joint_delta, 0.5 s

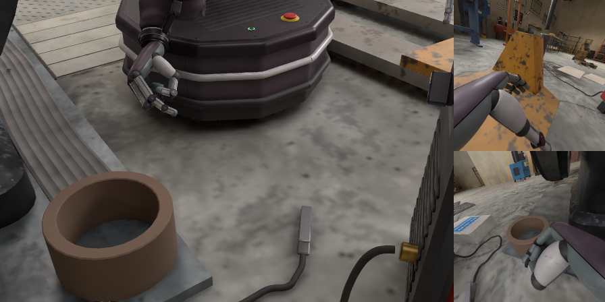R joints 24 78 -12 129 12 -91 66, 385 -373 217, 73 13 -67, 12 -99 -6, 0, tips 22 47 89, 16 42 141, 7 35 80, -9 32 70, -22 31 63. L joints 48 61 -2 122 -25 -77 37, 480 438 258, 72 -31 -62, -50 -85 -16, 114, tips 15 24 137, 21 -109 141, 4 -109 141, -13 -110 136, -28 -111 118. Torso joints 111. Camera 1180 -742 742, -69 43 -59, 54 84 -2

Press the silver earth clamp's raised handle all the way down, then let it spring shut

R399599494313524544327500t501500500i500500500m500500500r500500500l500500500 L500500500500499500500500
